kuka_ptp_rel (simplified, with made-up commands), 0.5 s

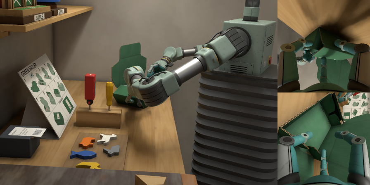R joints 61 48 -74 84 -70 57 150, 551 -135 955, 14 83 -54, 86 17 47, 67, tips 0 -42 144, 36 21 145, -36 20 144. L joints 47 49 -62 108 -110 50 96, 497 100 930, 27 -74 -62, 49 66 -57, 66, tips 0 41 143, 36 -20 143, -35 -20 143. Torso joints 427. Base. Camera -312 1636 1438, 45 -85 -27, -88 -48 5

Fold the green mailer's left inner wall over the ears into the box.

R: PTP_REL {A1 0.02, A2 0.04, A3 -0.02, A4 0.15, A5 -0.05, A6 -0.09, A7 0.15}
R: GRIP(83.2)
R: SET_middle({middle_x -0.2, middle_y 2.0, middle_z 0.7})
L: PTP_REL {A1 6.18, A2 -3.33, A3 -4.52, A4 0.23, A5 -3.61, A6 6.70, A7 -5.26}
L: GRIP(65.4)
